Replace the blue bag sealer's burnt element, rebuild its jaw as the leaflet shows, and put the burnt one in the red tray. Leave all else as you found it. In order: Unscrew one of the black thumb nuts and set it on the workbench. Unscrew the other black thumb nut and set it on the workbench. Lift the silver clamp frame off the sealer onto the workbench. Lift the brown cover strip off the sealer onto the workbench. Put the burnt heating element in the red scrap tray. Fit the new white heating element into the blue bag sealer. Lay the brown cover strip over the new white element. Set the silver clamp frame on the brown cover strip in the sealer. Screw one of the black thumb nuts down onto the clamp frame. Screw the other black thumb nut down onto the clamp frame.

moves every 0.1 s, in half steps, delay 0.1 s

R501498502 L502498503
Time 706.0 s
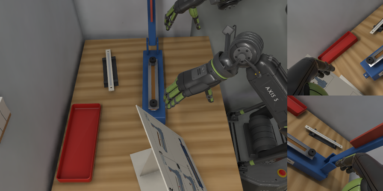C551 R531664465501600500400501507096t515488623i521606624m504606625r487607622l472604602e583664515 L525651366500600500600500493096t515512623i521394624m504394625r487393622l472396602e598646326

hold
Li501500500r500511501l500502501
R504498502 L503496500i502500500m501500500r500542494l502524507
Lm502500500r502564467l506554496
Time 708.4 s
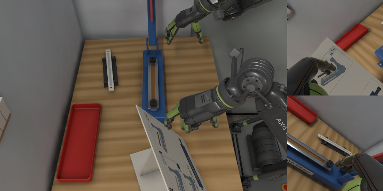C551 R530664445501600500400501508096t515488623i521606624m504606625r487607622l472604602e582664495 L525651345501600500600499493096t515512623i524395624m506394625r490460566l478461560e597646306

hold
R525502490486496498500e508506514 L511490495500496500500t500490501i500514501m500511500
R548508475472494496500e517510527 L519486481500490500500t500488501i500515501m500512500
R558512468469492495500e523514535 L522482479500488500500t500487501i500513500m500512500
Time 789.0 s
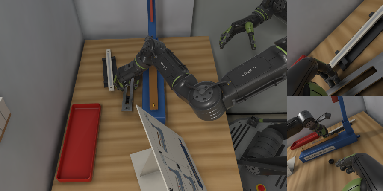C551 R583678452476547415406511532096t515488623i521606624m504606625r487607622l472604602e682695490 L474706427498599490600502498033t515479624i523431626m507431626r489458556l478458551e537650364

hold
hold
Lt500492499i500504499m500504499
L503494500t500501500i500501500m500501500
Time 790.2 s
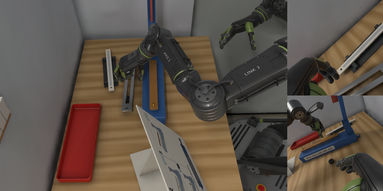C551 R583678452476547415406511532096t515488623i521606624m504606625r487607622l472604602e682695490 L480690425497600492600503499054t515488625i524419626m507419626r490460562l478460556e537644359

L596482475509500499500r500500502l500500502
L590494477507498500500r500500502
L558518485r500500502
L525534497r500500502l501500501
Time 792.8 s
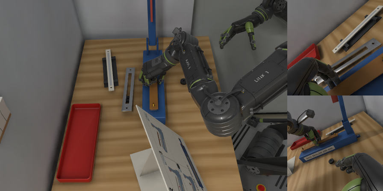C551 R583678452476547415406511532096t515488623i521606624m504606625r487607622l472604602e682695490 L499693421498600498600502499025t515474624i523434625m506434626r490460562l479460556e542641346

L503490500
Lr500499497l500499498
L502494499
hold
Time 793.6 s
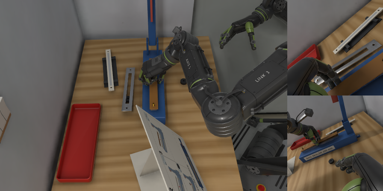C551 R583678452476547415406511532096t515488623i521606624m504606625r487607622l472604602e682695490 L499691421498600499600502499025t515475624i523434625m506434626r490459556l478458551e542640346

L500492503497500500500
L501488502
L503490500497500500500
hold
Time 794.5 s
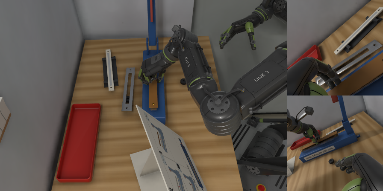C551 R583678452476547415406511532096t515488623i521606624m504606625r487607622l472604602e682695490 L499690421499600497600501499025t515475625i523434625m506434626r490457556l478458551e542640347

L503484500
hold
L503494500
hold
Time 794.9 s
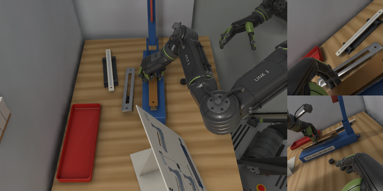C551 R583678452476547415406511532096t515488623i521606624m504606625r487607622l472604602e682695490 L499687421498600497600502499025t515475625i523434625m506434626r490457556l478458551e541640347

hold
L510478507
L522464516498500501500
L542486534496500501500e486512532
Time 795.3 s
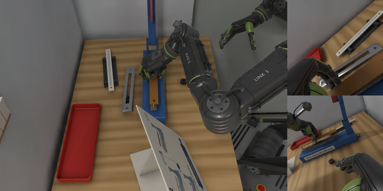C551 R583678452476547415406511532096t515488623i521606624m504606625r487607622l472604602e682695490 L500685422498600497600502499025t515475625i523434625m506434626r490457556l478458551e541639347

L558518549493500500500e484530549
L567538558493500500500
L569544558494500499500
L572548559494500499500
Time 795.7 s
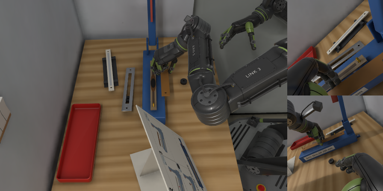C551 R583678452476547415406511532096t515488623i521606624m504606625r487607622l472604602e682695490 L512689432498600492600502499025t515475625i523434625m506434626r490457556l478458551e538645357

L572548559493500500500
L571548557493500500500
L566546553e512544571
L546542536497500500500e511528546
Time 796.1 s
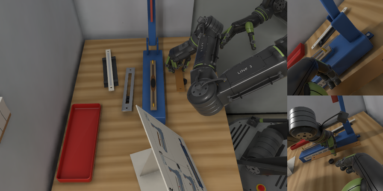C551 R583678452476547415406511532096t515488623i521606624m504606625r487607622l472604602e682695490 L527700445499599488600501499025t515475625i523434625m506434626r490457556l478458551e539657373

L522534516
L508520504
hold
hold
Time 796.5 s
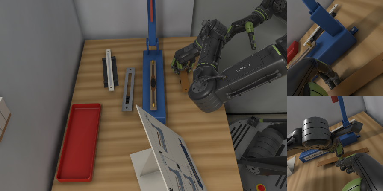C551 R583678452476547415406511532096t515488623i521606624m504606625r487607622l472604602e682695490 L531707448499599487600501499025t515475625i523434625m506434626r490457556l478458551e541662380

hold
Lt500490498i500505499m500505498
L502494499t500497500i500502500m500502500
Lt500501500i500499500m500499500
L500488500t500503500i500497500m500497500
L493464493t500505500i500494500m500495500
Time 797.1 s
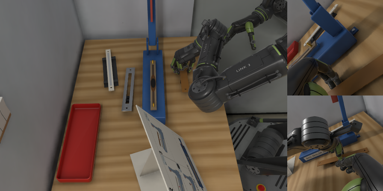C551 R583678452476547415406511532096t515488623i521606624m504606625r487607622l472604602e682695490 L531706448499599487600501499027t515476625i524434626m507434626r490457556l478458551e541662379

L483440483501500502500t500509499i500490499m500489499r500502504l501502502
L463440463503500500500t500506500i500492500m500492500r500501504l501503503
L443450445506500501500t500503500r500502507l500501504
L429458436507500500500t500499500m500499500r500500504l500501503
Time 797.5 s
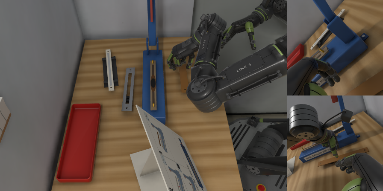C551 R583678452476547415406511532096t515488623i521606624m504606625r487607622l472604602e682695490 L527697444498599488600501499044t515484624i524425625m507424625r490458558l478460553e538657375

L426462432507500500500e499442414
L425462434507500500500r500500502l501500502e505440415
L429466436508500501500r500500502l501500502e512442422
L439484443506498501500r500500502e516458437
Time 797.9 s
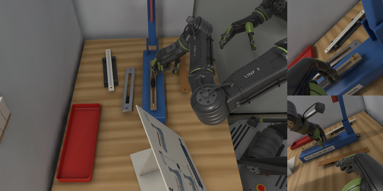C551 R583678452476547415406511532096t515488623i521606624m504606625r487607622l472604602e682695490 L510688430499600493600501498045t515483624i524423626m507423626r490459563l478461556e538645356

L454504457506498501500r500500502l500500502
L472528476
L491540491r500501501l500500502
L500530500r500501501
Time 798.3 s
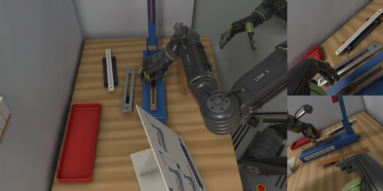C551 R583678452476547415406511532096t515488623i521606624m504606625r487607622l472604602e682695490 L500689421498600497600502499044t515483624i524423626m507423626r490459565l478461558e542639347

hold
L503498500
hold
Lt500495500i500505500m500505500
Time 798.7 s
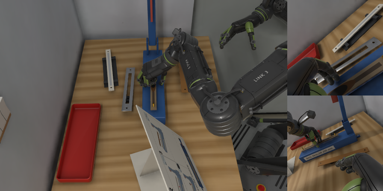C551 R583678452476547415406511532096t515488623i521606624m504606625r487607622l472604602e682695490 L499693421498600497600502499044t515483624i524423626m507423626r490460566l478461560e542641347

L501498502500502500500
Lt500495500i500505500m500505500
Lt500496500i500505500m500506500
Lt500496500i500505500m500505500
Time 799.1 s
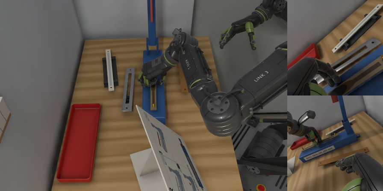C551 R583678452476547415406511532096t515488623i521606624m504606625r487607622l472604602e682695490 L499694421498600497600502498035t515478624i524428626m507428625r490460566l478461560e542641346

Lt500496500i500506500m500506500
Lt500496500i500506500m500506500
Lt500495500i500506500m500506500
Lt500495500i500506500m500506500
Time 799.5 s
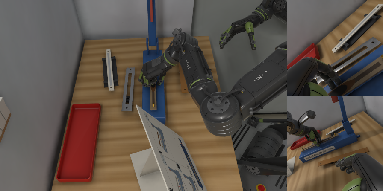C551 R583678452476547415406511532096t515488623i521606624m504606625r487607622l472604602e682695490 L499693421498600497600502498024t515474625i524435626m507435626r490460566l478461560e542641346

Lt500495500i500506500m500506500
Lt500497499i500502499m500502499
Lt500493498i499503499m499503498r500500498l501500499
Lt501488497i499505498m499505497r500500497l501500497
L504496502503500500500t501488496m499506497
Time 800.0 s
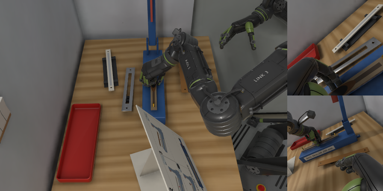C551 R583678452476547415406511532096t515488623i521606624m504606625r487607622l472604602e681695490 L499693421498600497600502498019t515472625i524438626m507438626r490460566l478461559e542641346

L503494500504500499500t501487497i499507498m500507497r500500497
L503492500r500500497l501499497
L503490500t501488497
Lr500500497
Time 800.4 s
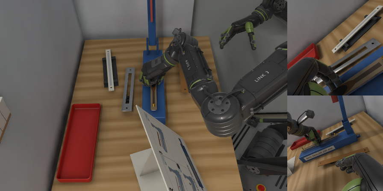C551 R583678452476547415406511532096t515488623i521606624m504606625r487607622l472604602e682695490 L499693421499600499600501498017t515471624i524438626m507438626r490460562l479461556e542640346

Lr500499497l500500498
hold
Lr500499497l500500498
L503496500
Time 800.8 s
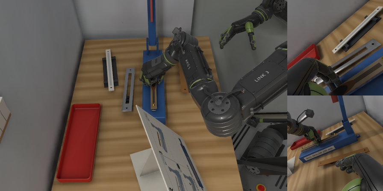C551 R583678452476547415406511532096t515488623i521606624m504606625r487607622l472604602e682695490 L499692421499600499600501498017t515471624i524438626m507438626r490459559l479460553e542640346

L500490500501502502500
L500486500r500499499l500499499
L502484499
L503484500
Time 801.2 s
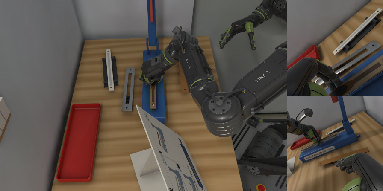C551 R583678452476547415406511532096t515488623i521606624m504606625r487607622l472604602e682695490 L499691421498600500600502498017t515471624i524438626m507438625r490459557l479459552e542639345

L501484502r499499499l500499499
L501484502
L503484500
L502484499
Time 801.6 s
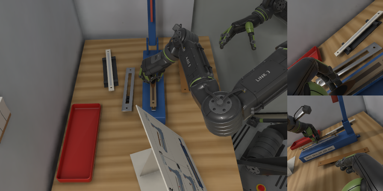C551 R583678452476547415406511532096t515488623i521606624m504606625r487607622l472604602e682695490 L499688421498600500600502498017t515471624i524438626m507439625r490458556l478458551e542639345

L503488500
L503494500
hold
hold
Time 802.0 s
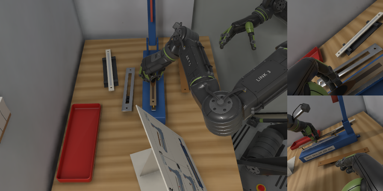C551 R583678452476547415406511532096t515488623i521606624m504606625r487607622l472604602e682695490 L499687421498600500600502498017t515471624i524438626m507439625r490458556l478458551e542638345

L486482488500498500500
L466470473497496500500
L442480458494494502500
L428500446494492502500
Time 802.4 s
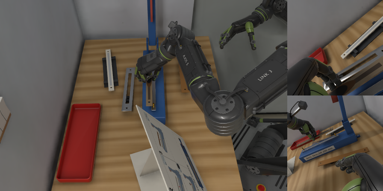C551 R583678452476547415406511532096t515488623i521606624m504606625r487607622l472604602e682695490 L494683417498600498600502499017t515471624i524439626m507439625r490458556l478458551e542636344

L422510440493492500500
L421510442491492501500
L421508442492490503500
L421508442492490503500
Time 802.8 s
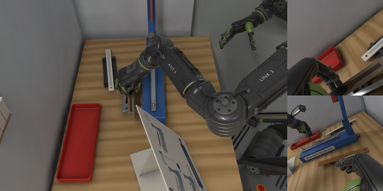C551 R583678452476547415406511532096t515488623i521606624m504606625r487607622l472604602e682695490 L477686404498600493600502506017t515471624i524439626m507439625r490458556l478458551e543635343

L421508442492492503500e492500513
L422508443492492503500
L421508442492492503500
L421508442492492503500
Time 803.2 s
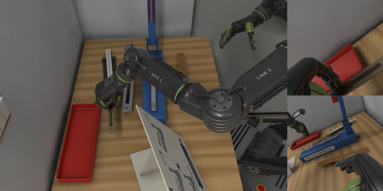C551 R583678452476547415406511532096t515488623i521606624m504606625r487607622l472604602e682695490 L459688390499599487599503512017t515471624i524439626m507439625r490458556l478458551e541635346

L421506442492492506500
L422508443492492506500
L427514447492492503500
L435522455492492503500
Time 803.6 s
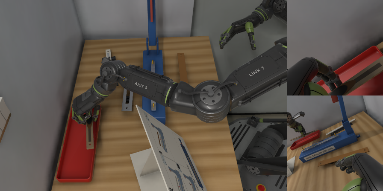C551 R583678452476547415406511533096t515488623i521606624m504606625r487607622l472604602e682695490 L442691377498598482598505518017t515471624i524439626m507439625r490458556l478458551e537638355

L461540474
L486552491
L499542498
L501526502
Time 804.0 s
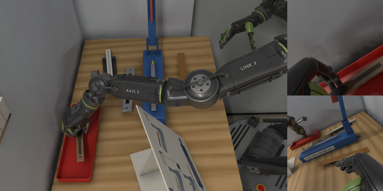C551 R583678452476547415406511533096t515488623i521606624m504606625r487607622l472604602e682695490 L435701371499598479598506520017t515471624i524439626m507439625r490458556l478458551e533641367

L503518500
L504518502
L503510500
hold
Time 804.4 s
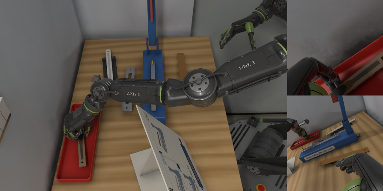C551 R583678452476547415406511532096t515488623i521606624m504606625r487607622l472604602e682695490 L435706371498598479598506520017t515471624i524439626m507438626r490458556l478458551e533643371

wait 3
Lt501491497i499505498m499505498
L503494500t500497499i500502499m500502499
Lt500501500i500499500m500499500
L505488504t500503500i500496500m500496500
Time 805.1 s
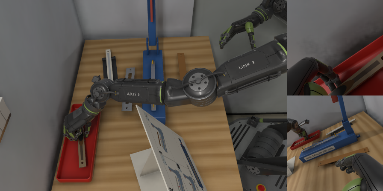C551 R583678452476547415406511532096t515488623i521606624m504606625r487607622l472604602e682695490 L434706371498598479598507520019t515472624i524439625m506438626r490458556l478458551e533644371

L507466513t500505500i500494500m500495500
L510448525t500511500i500487500m500487500r500500503l500502504
L517456554503502500500t500507500i500490500m500490500r500501504l500501503
L524476584506502498500r500502507l501502506e499496506
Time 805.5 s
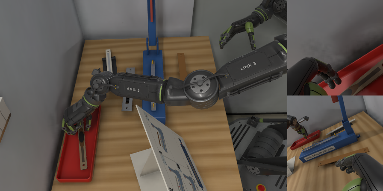C551 R583678452476547415406511532096t515488623i521606624m504606625r487607622l472604602e682695490 L435699375497598479598507520035t515479625i524429626m507429626r490458557l478459552e533642368

L527490599508502497500r500501504l501501503e495502521
L526494604507502500500r500500504e496506528
L526498607507504500500r500500502l500500502e496508535
L528496606507504500500t500499500r500500502
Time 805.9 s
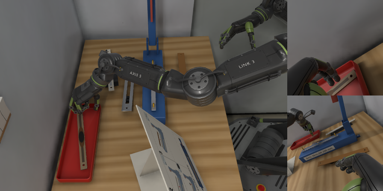C551 R583678452476547415406511532096t515488623i521606624m504606625r487607622l472604602e682695490 L440698397498599484598505519041t515481624i524425625m506425626r490459563l478461556e533642371

L529496605507502500500r500500502
L528496606507502500500l501500502
L528498606507504500500
L526498604507504500500r500501501
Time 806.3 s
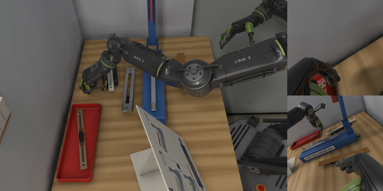C551 R583678452476547415406511532096t515488623i521606624m504606625r487607622l472604602e682695490 L445698420498599490599504517040t515481624i524425625m506425626r490459565l478461559e532644381

L526496604507502500500
L526496604506502498500
L529496605507502500500
L526496597507502500500
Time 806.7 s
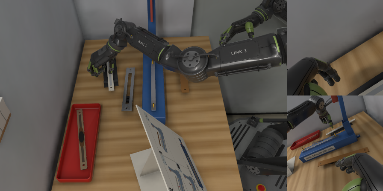C551 R583678452476547415406511532096t515488623i521606624m504606625r487607622l472604602e682695490 L450698443499600495599502515040t515481624i524425625m506425626r490460566l479461559e532645395

L517496561504502499500
hold
hold
hold
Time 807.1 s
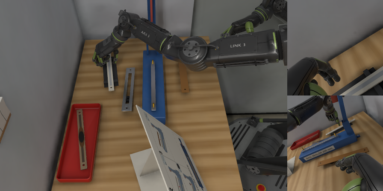C551 R583678452476547415406511532096t515488623i521606624m504606625r487607622l472604602e682695490 L453698454499600497599501514040t515481624i524425625m506425626r490460566l479461559e534645405

hold
hold
L505514504501500504500t500495500i500505500m500506500e502502499
L507532507500502507500
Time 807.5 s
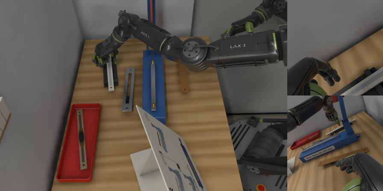C551 R583678452476547415406511532096t515488623i521606624m504606625r487607622l472604602e682695490 L453698454499600498599502514040t515480624i524425625m506425626r490460566l479461559e534645405

L508532504t500495500i500505500m500506500
L507524503t500496500i500505500m500506500
L503512500t500496500i500505500m500506500
L503504500t500496500i500505500m500506500
